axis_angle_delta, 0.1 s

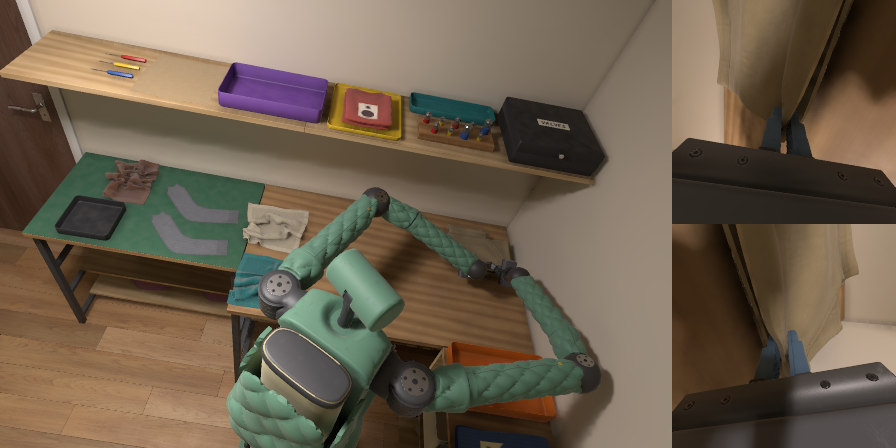R 978 -317 58, 63 35 -69, 60 33 72, 12. L 895 -157 58, 63 36 -69, -60 -34 -72, 8. Base. Camera -556 -218 1547, 61 30 -73, 57 -81 15

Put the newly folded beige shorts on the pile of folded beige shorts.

right position: -0.2 -0.1 -0.1; rotation: -0.58 0.81 0.03 0.5; gripper: 0.8
left position: -0.2 -0.1 -0.1; rotation: 0.23 0.97 0.01 0.2; gripper: 0.5
base: 0.0 0.0 0.0
